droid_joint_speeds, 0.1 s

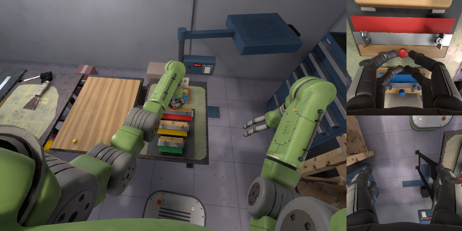R joints 18 -31 97 52 111 159 3, 434 -311 204, 0 0 -100, 0 100 0, 126, tips 18 -74 147, 18 74 147, -18 74 147, -18 -74 147. L joints -11 30 30 32 36 -112 -38, 625 94 54, 0 0 -100, -7 100 0, 21, tips 18 15 147, 18 -22 146, -18 -10 147, -18 8 146. Torso joints 747. Base. Camera 102 11 779, 52 9 -85, 17 -99 0

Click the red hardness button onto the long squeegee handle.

[0.00, 0.00, 0.00, 0.00, 0.00, 0.00, 0.00, 0.00, 0.000, 0.000, 0.000, 0.000, 0.000, 0.000, 0.000, 0.000, 0.000, 0.000, 0.000, 0.000, -0.01, 0.02, 0.08, -0.02, 0.06, -0.12, 0.07, 0.75, 0.000, -0.011, 0.000, 0.000, 0.012, 0.000, 0.000, 0.000, 0.000, 0.000, 0.016, 0.000, 0.000, 0.000, 0.000, 0.00]
